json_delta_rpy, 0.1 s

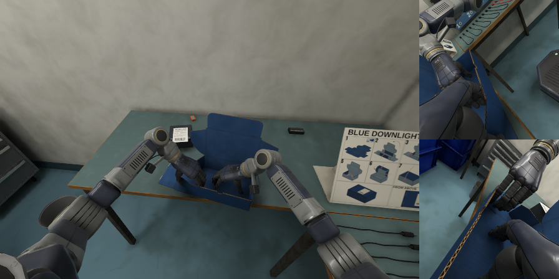R 528 -23 15, 2 1 -100, 17 98 2, 95, tips 15 -8 124, 21 100 126, 5 104 124, -12 105 122, -28 103 103. L 508 134 49, 0 0 -100, 20 98 0, 64, tips 16 -8 124, 20 -87 125, 4 -87 125, -12 -87 122, -27 -86 110. Base. Camera 115 10 645, 75 8 -66, 11 -99 0

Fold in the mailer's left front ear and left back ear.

{"right": {"grip": 1.00}, "left": {"position": {"x": 1.9, "y": -1.6, "z": 0.0}, "rotation": {"roll": 0.0, "pitch": 0.1, "yaw": -2.0}, "grip": 0.66, "little": {"little_x": 0.4, "little_y": 1.2, "little_z": 0.3}}}
